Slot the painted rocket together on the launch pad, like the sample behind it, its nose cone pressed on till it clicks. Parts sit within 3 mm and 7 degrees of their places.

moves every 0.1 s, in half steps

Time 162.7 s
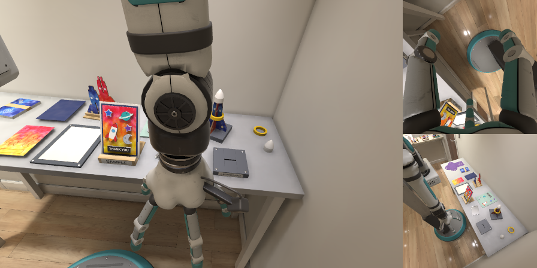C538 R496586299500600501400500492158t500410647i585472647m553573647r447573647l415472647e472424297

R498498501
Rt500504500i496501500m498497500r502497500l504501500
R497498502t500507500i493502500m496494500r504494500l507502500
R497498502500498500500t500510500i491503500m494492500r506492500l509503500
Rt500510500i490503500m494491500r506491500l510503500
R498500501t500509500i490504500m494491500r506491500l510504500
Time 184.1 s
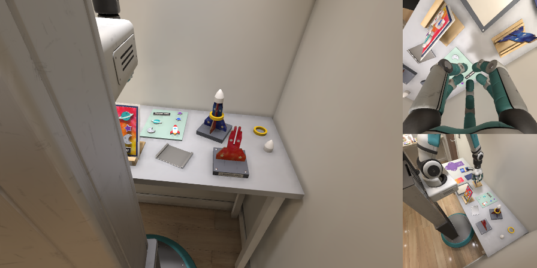C538 R432564408501600499513501599026t500479646i520493647m512517646r488517646l479493647e439411362

R399514544501502502500
R401526543
R404536541501502502500
R409538538
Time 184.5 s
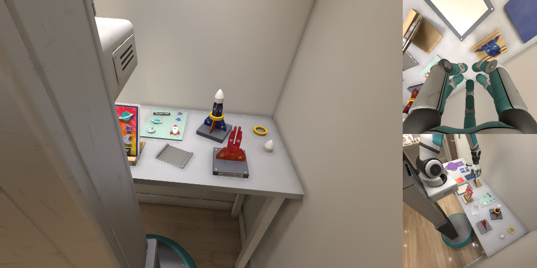C538 R411570417501600499515500599026t500479646i520493647m512517646r488517646l479493647e427418370

R417536535
R439526524
R462516516
R485506506
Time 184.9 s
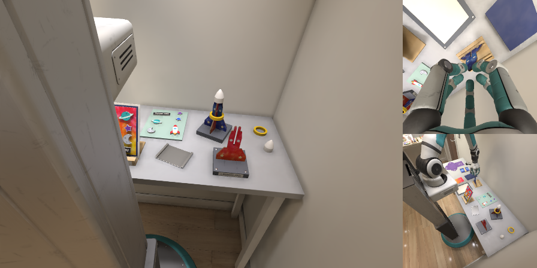C538 R396576423501600499515500599026t500479646i520493647m512517646r488517646l479493647e419426375

hold
hold
hold
hold
R504498499
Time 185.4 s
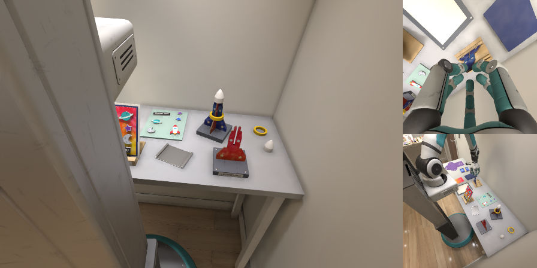C538 R396576423500600500515500599026t500479646i520493647m512517646r488517646l479493647e419426375

R506496498
hold
R503498498
hold
hold
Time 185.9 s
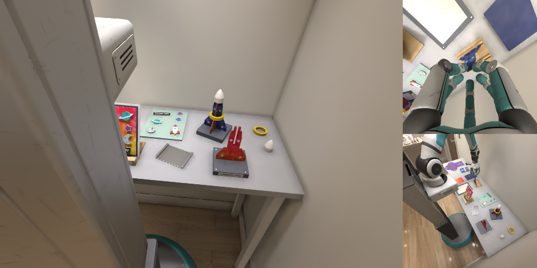C538 R396576424500600500515500599026t500479646i520493647m512517646r488517646l479493647e419426375

R503504498500502500500
R502512496
R502522496
R502530496t500501500i499501500r501499500l503501499
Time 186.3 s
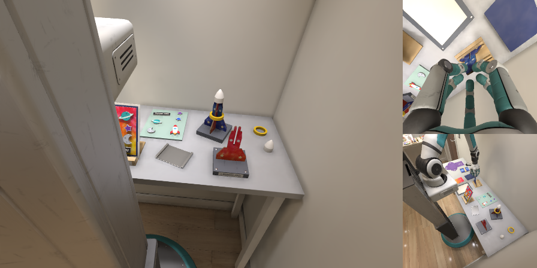C538 R396580423500600500516500599026t500479646i520493647m512517646r488517646l479493647e418428377

R503526498t500504500i495502500m498497500r503496500l506502499
R502516499
R502506499t500504500i495502500m498497500r503496500
Rt500504500i495502500m497497500r503496500l504502500
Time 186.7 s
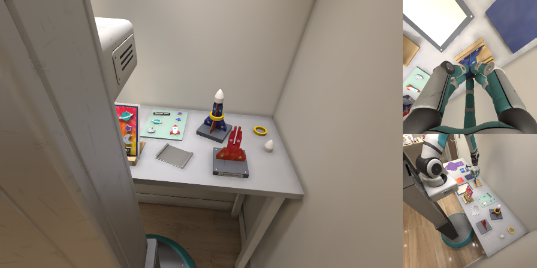C538 R396583423500600500516500599018t500484646i515495647m511514646r491513647l485495646e417431379

Rt500504500i495502500m497497500r503496500l504501500
Rt500504501i495502500m497497501r503496500
Rt500504500i499500499m497496500r500499499l499500500
Rt500505500m497495500
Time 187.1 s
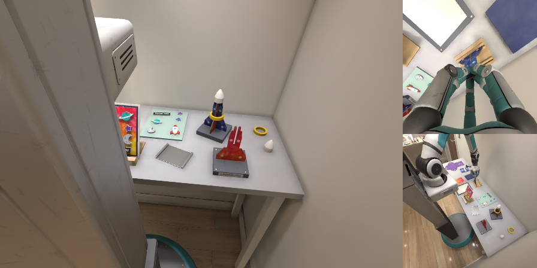C538 R396583423500600500516500599011t500488647i513495648m508512647r492512647l486495647e417431379

Rt500506500m500499499
hold
Rt500506500
Rt500503497i494502497m496493497r503496497l505502497
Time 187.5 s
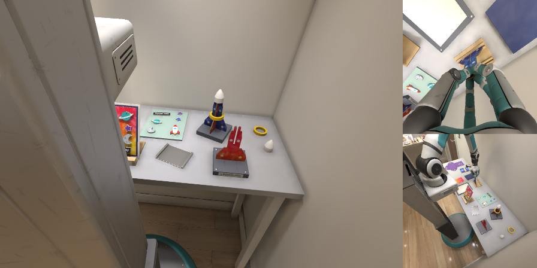C538 R396583423500600500516500599008t500493648i514496647m508512647r491512647l485495647e417431379

Rt500506495i489504494m492489494r506491495l511504494
R502496499t500509492i484505490m490485490r509487491l516505491
R502486499
R503472498l514506492
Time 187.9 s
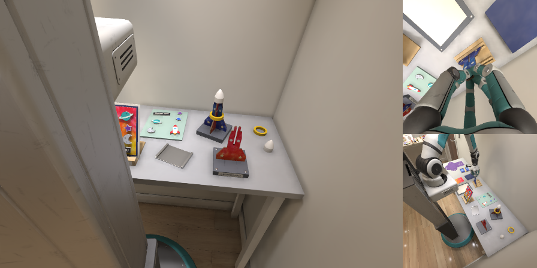C538 R396582423500600500516500599003t500494645i512496646m505509646r494510645l488494645e417430378

R509450496t500508495i486505492m493487492r507489493l512507493
R517430493500504500500
R530414487500508500500i486506492l513506492
R540404480500508500500m492486491
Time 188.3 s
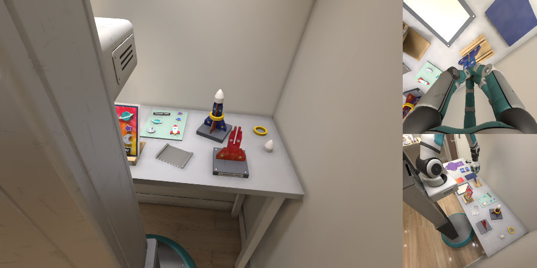C538 R401566422500600500519500598003t500494645i512495646m506509646r493510645l488495646e422421371

R546400478500510500500
R546400478500510500500
R545400481500510500500
R545404481499512498500
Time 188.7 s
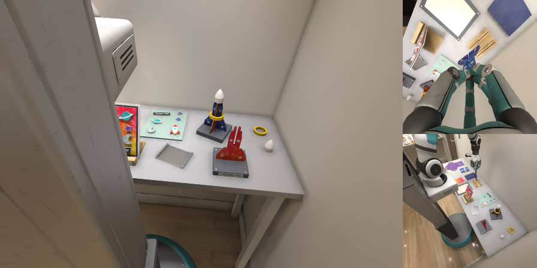C538 R410545418500600501527499596003t500494645i512495646m505509646r493510645l488494646e432408355

R549416479499514498500
R554430476500516500500m493486491
R571456469498520501500r507489493
R588480462497524499500r506489493
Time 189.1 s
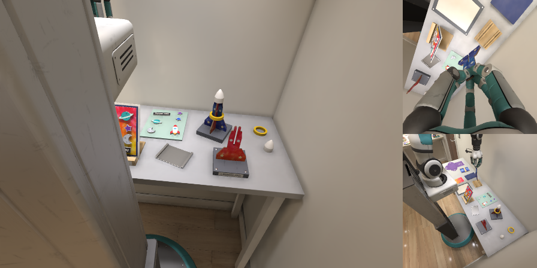C538 R423533412499600500539500592003t500494645i512495646m505509646r494510645l488494646e440401341

R598496460499530498500i487507491
R602500457499532498500
R602500455500534500500
R602498455502534499500
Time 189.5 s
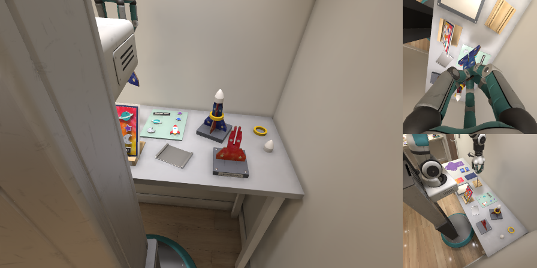C538 R444533403499600500560501580003t500494645i512495646m505509646r493510645l488494646e446398332

R603498456501534497500
R603500456499536498500
R603500456499536498500
R602500457499536498500m494486491
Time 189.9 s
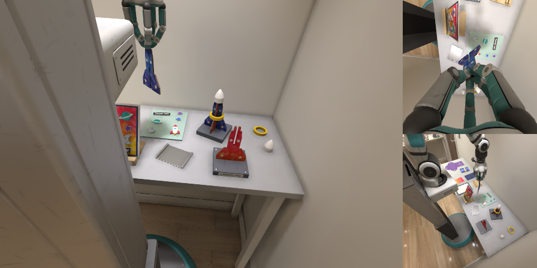C538 R466533394499600500579501562003t500494645i512495646m505509646r493510645l488494646e449397325

R602500457499536498500r505489493
R603500456499536498500
R603502456501534497500
R604502458501534497500i487508492
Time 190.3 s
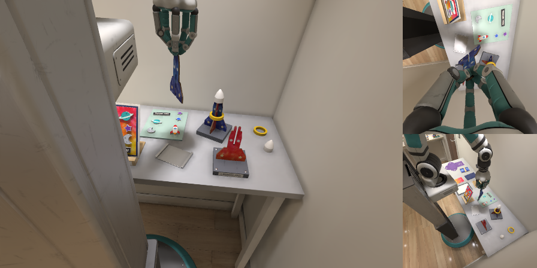C538 R487533384499600501592501539003t500494645i512495646m505509646r493510645l488494646e451397323

R603500459499534498500
R604500458499532498500
R604502458499532498500m494485491
R604502458499530498500
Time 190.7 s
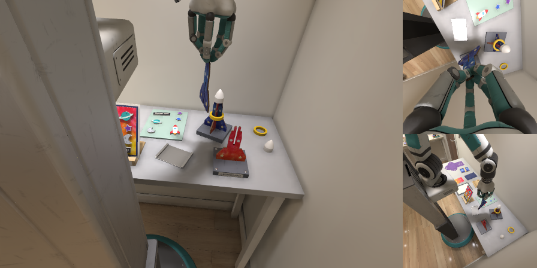C538 R509533375499600501599501516003t500494645i512496646m505509646r493509645l488494646e457398325

R602502457498528497500
R600506458498526497500m494485490
R589520464499522498500
R573532469499518498500
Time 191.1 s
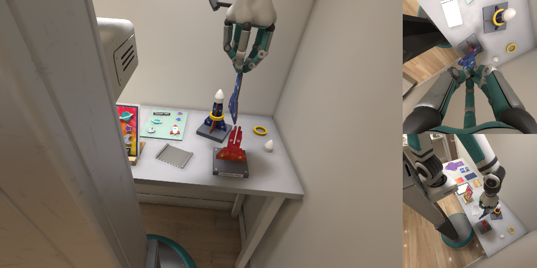C538 R528536367499600500600501498003t500494645i512496646m505508646r493509645l488494646e467400329

R544536482499510498500
R517532496
R501520502
R498506501m495485491
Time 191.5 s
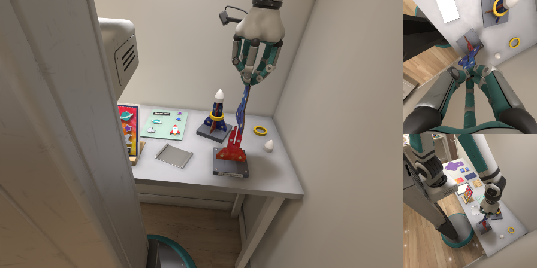C538 R532542366500600500600500495003t500494645i512496646m505508646r493509645l488494646e475403332

Rr504489494
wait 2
Rm495485490l513505491
R497500499
R496500501l512506492
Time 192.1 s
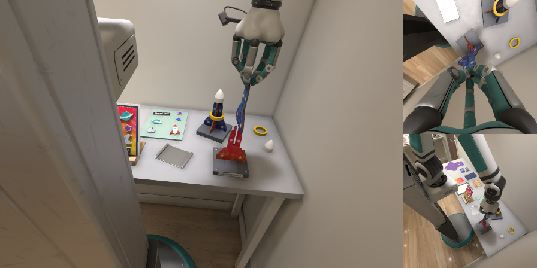C538 R532542365500600500600500495003t500494645i512496646m505508646r493509646l489494645e475403332

hold
hold
hold
R500498500500502500500
R501500502
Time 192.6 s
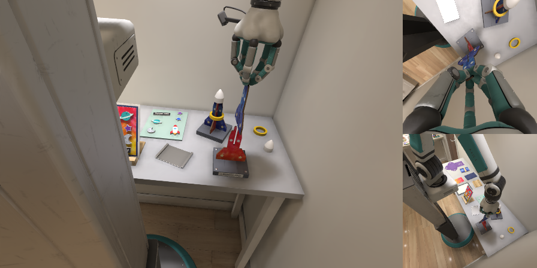C538 R532542366500600500600500494003t500494645i512496646m505508646r493509646l488494645e474403332

R502500503500504500500
R502500506500504500500m496485491
R502502506500504500500
R501502504500504500500
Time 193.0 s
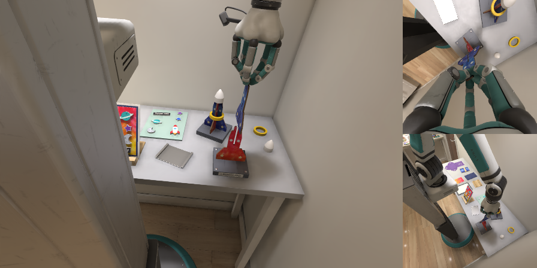C538 R533543367500600500600500492003t500494645i512496646m505508646r493509646l488494645e475403332

R502506503
R501510502502502499500m496484491
R499520498
R498530497502502499500
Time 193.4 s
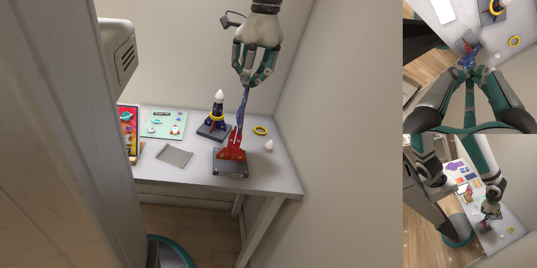C538 R533545367500600500599500490003t500494645i512496646m505508646r493509646l488494645e477404334

R497544495503500498500m496484490
R495554493506500498500
R497562492
R499562496502500499500
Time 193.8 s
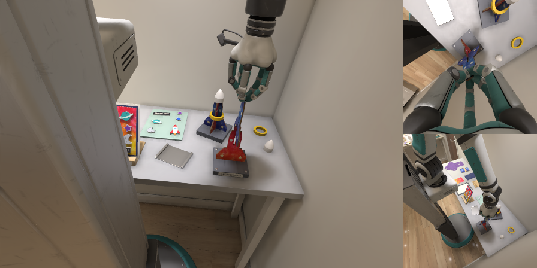C538 R532556366501600503599499489003t500494645i512496646m505508646r493509646l488494645e484408337

R500560500
R498558501
R500558500
R499556498r503489494
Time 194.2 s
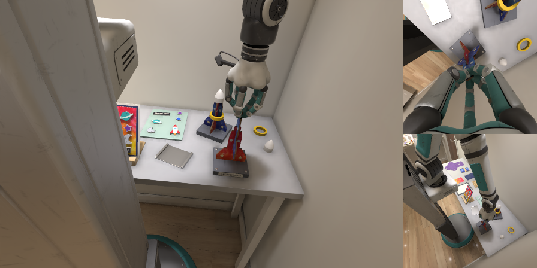C538 R533569366501600503599499490003t500494645i512495646m505508646r493509646l488494645e493415342

R499546498
R499534498
R500518500
hold
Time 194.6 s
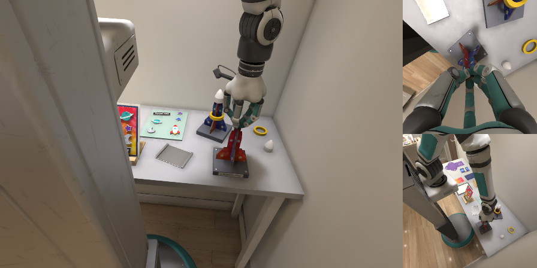C538 R533576366501600503599499490003t500494645i512495646m505508646r493509646l488494645e498419345

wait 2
Rt500504497i493504496m498492495r502495497l506503496
R500496500t500501500i499500500m500499500r500499500l501500500
Rt500499500i501500500m500501500r500501500l499500500
Rr499501500
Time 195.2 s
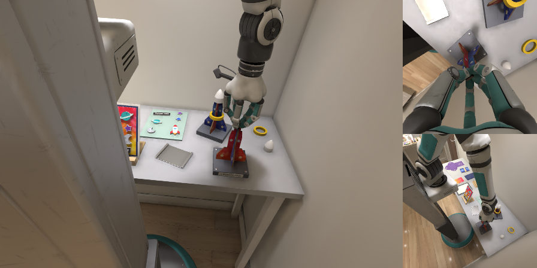C538 R533576366501600503599499490005t500492646i513495647m506510647r493510646l487493646e498419345

R499498498t500499499i501500499m501500499l500500499
Rm501500499r499501499l500500499
Rt500493500i504499500m503504500r497504500l495500500
Rt500489501i507498500m506507500r495507500l491499500
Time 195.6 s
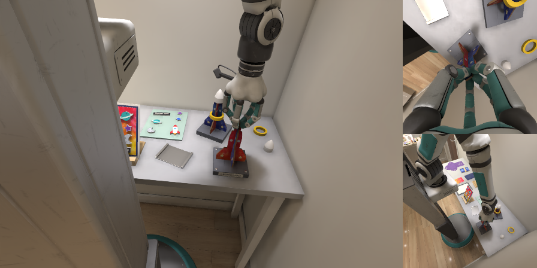C538 R533576366501600503599499490011t500489645i516494646m508511646r491513646l484492646e498419345

Rt500489501r496506501l492500501
Ri504499500
R499488498i501500501r500501501l498501501
R499478498i500501500l501501500
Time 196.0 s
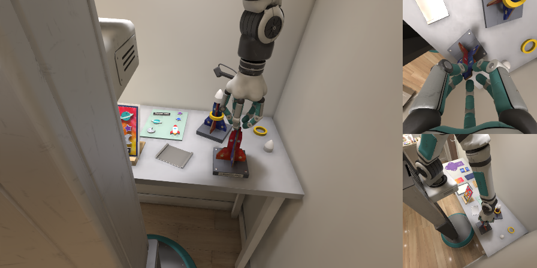C538 R533574366501600503599499490026t500480646i521493647m512517646r487517647l478493647e497419344

R509472496i499501500l502501500
R523474494
R525492495
R519510496
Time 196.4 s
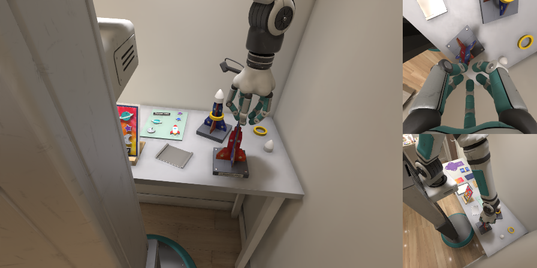C538 R537571366501600503599499490026t500480646i520494647m513517646r488517647l479493647e496417342

R509522496
R503522498
R500522500t500499501
R500522500
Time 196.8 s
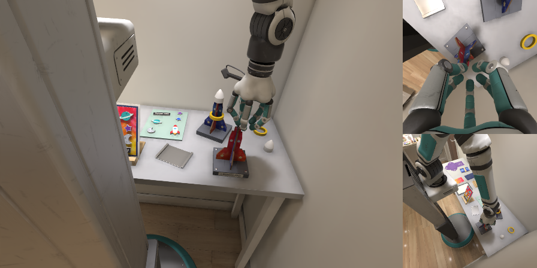C538 R538576365501600503599499490026t500479646i520494647m513517646r488517647l480493647e500420343

R499514498
R499506498
hold
hold
R499492498
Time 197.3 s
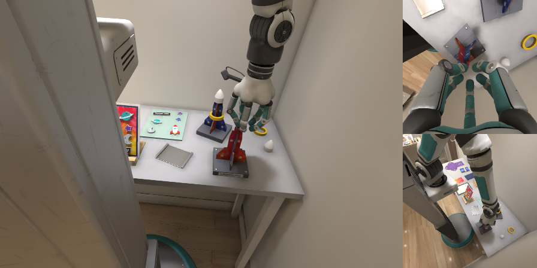C538 R538576365501600503599499490026t500479646i520494647m513517646r488517647l480493647e500421344

R501478502t500496501i502499500m501502500r499501500l499500500
R512462521t500494500i505498500m503504500r497504500l495498500
R527456542t500492500i509497500m505507501r495507500l492497500
R542470566t500490500i511497500m506509501r493509500l490497500
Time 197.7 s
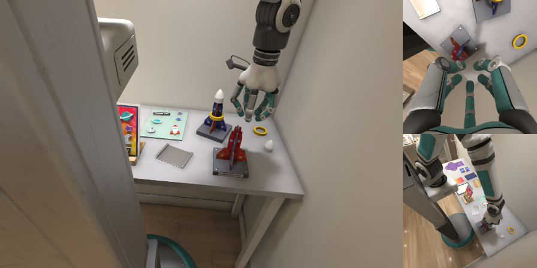C538 R542569371501600503599499490038t500472647i525492646m516521647r485521647l475492647e497418343

R554492579498500501500t500489500i512496500m507510500r492510500l489496500
R555522581t500489500i512496500m507510500r492510500l488496500
R549546575t500489500i512496500m507510500r493510500l488496500
R543564567500500500500t500490500i510497500m507509500r494509500l489497500
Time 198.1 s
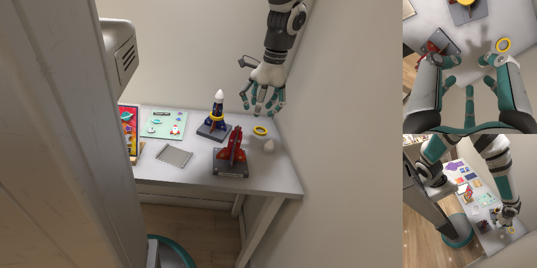C538 R553575388500600502599500490065t500459647i539487646m524533647r476532647l462487647e503427352

R540570562l493498500
R541574559499500498500
R541574559m501501500
R540574562500500500500
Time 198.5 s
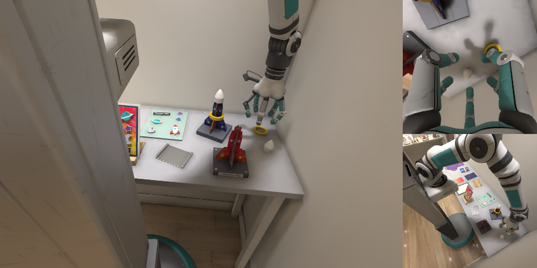C538 R563591402500600500599500490076t500454647i543486647m527537647r473537647l457486647e511446362

R539572561
R537570557
R535564551
R525546536500500500500
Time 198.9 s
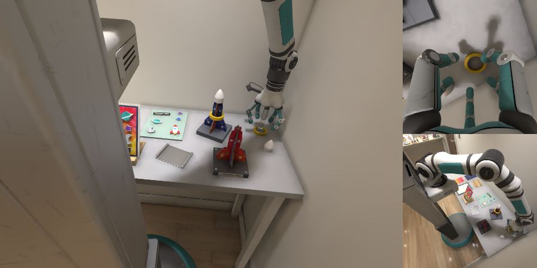C538 R571606414499600500599501490076t500454647i544486647m527537647r473537647l456486647e515468369

R515528521
R507510510
R501502502
hold
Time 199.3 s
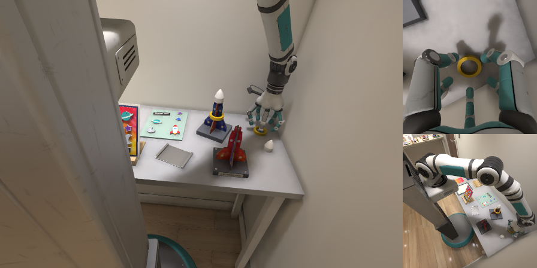C538 R572609416499600500599501490076t500454647i544486647m527537647r473537647l456486647e515475370

hold
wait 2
R498496497
hold
R498496497
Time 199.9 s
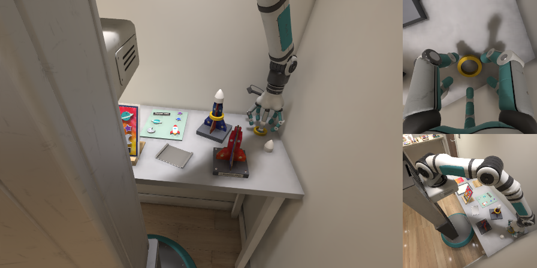C538 R572609416499600500599501490076t500454647i544486647m527537647r473537647l456486647e515474370

hold
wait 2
R499504498
R497512499
R496524498
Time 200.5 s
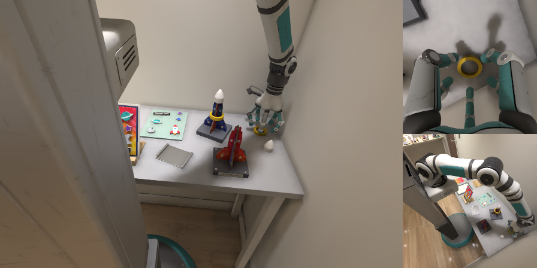C538 R572610416499600500599501490076t500454647i544486647m527537647r473537647l456486647e516476370

R497530499501500497500t500503500i498500500m499499500r501498500l502500500
R497528499t500506500i495501500m497496500r503495500l505502500
R496518498t500509500i492502500m495493500r505493500l508503500
Rt500511500i490503500m493491500r506491500l510503500
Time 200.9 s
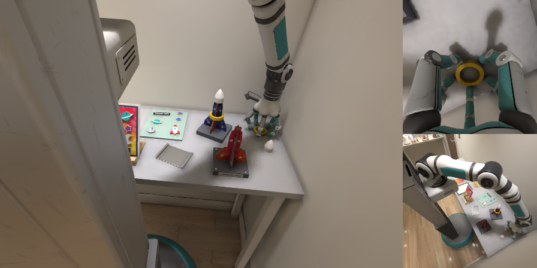C538 R572616416500600500599500490067t500459647i540487647m525534647r476533647l460487647e516480371

R499500498t500506500i489504500m493490500r507491500l511504500
Rt500506500i495502500m497496500r503496500l505501500
Rt500501500i500501500m500500499r500500499
Rt500505498i496502498m497496498r503496498l505502498
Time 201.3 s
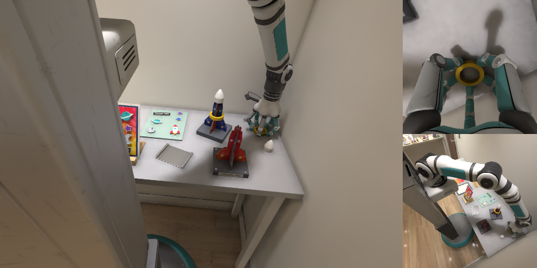C538 R572616416500600500599500490055t500465648i534489647m521529647r479529647l467489647e516481371

Rt500508497i490503496m493491496r507491496l509503496
R498496497t500510496i487504495m491488495r509488495l513504495
R498484497
R498470497
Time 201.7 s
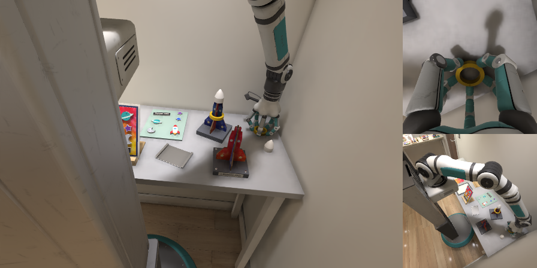C538 R572615416500600500599500490053t500466647i533489646m521528646r480528646l468490646e516480371

R495450493l511504496
R490436485
R476428468
R461428449
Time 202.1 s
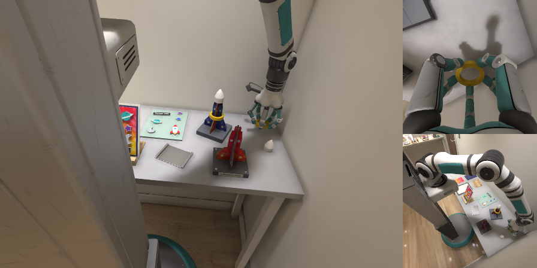C538 R569603413501600500599499490053t500466647i533489646m521528646r480528646l468490646e514466369

R452426441
R450426437
R452426436
R453426438
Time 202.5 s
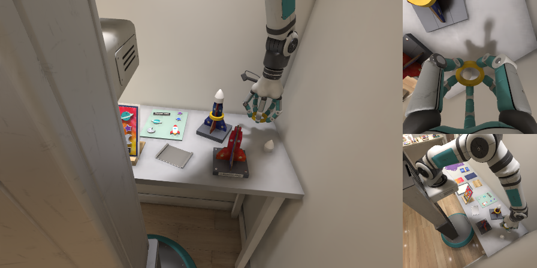C538 R559588400501600500599499490053t500466647i533489646m521528646r480528646l468490646e509444362

R451426439
R450426437
R452428436
R451436434
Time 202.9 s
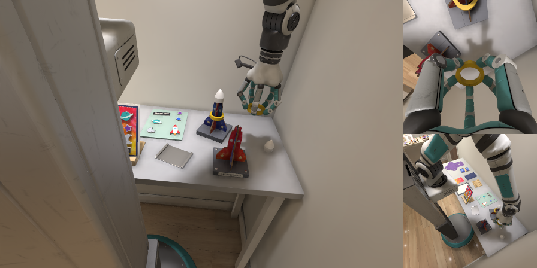C538 R549572387501600501599499490053t500466647i533489646m521528646r480528646l468490646e501426353

R443456427
R437480422
R441506424
R449524436
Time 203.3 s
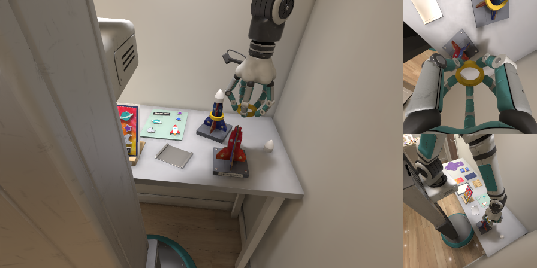C538 R537568371501600500599499490053t500466647i533489646m521528646r480528646l468490646e494416344

R467532459
R486528483
R497516495
hold
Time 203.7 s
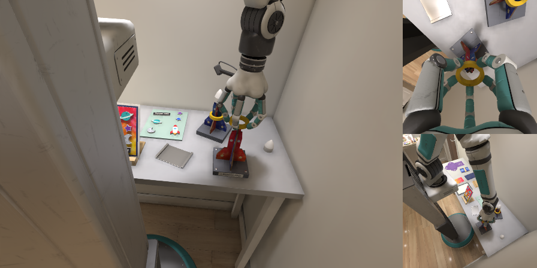C538 R533573366500600500599500490053t500466647i533489646m521528646r480528646l468490646e496418344

R500500500
hold
hold
R499506498
R501516497
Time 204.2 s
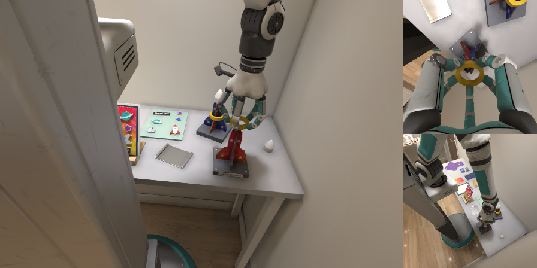C538 R533574366500600500599500490053t500466647i533489646m521528646r480528646l468490646e497418345

R501530497
R499542498
R497548499
R497550499
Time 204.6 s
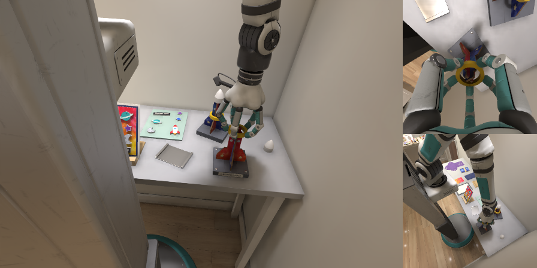C538 R533582365500600500599500490053t500466647i533489646m521528646r480528646l468490646e502424348

R497552499500500500500r509490496
R497554499
R498550501
R498544501
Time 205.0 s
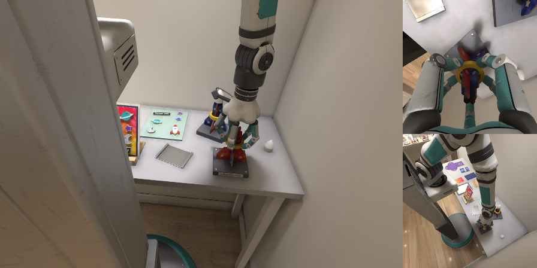C538 R533593366500600500599500490053t500467646i532489646m521528646r480528647l468490646e508433351

R497532499
R497522499
R497512499
hold
